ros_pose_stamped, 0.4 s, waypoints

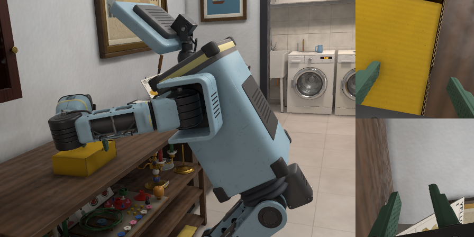R 367 -434 883, 99 5 13, -14 16 98, 40. L 528 6 890, 8 -41 -91, -99 3 -10, 93. Base. Camera -244 1238 1344, 31 -92 -25, -95 -31 -5
right_pose: {position: {x: 0.3671, y: -0.4344, z: 0.8826}, orientation: {x: 0.412, y: 0.515, z: 0.499, w: 0.562}}
right_gripper: {position: 0.0398}
left_pose: {position: {x: 0.5281, y: 0.0055, z: 0.8896}, orientation: {x: 0.672, y: -0.708, z: 0.182, w: 0.115}}
left_gripper: {position: 0.0930}
base: {forward: 0.0000, left: 0.0000, turn_left: 0.000}

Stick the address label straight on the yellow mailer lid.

right_pose: {position: {x: 0.3668, y: -0.4341, z: 0.8832}, orientation: {x: 0.410, y: 0.516, z: 0.497, w: 0.564}}
left_pose: {position: {x: 0.4822, y: 0.0832, z: 0.9429}, orientation: {x: 0.683, y: -0.715, z: 0.123, w: 0.092}}
left_gripper: {position: 0.0388}
base: {forward: -0.0002, left: 0.0003, turn_left: 0.000}
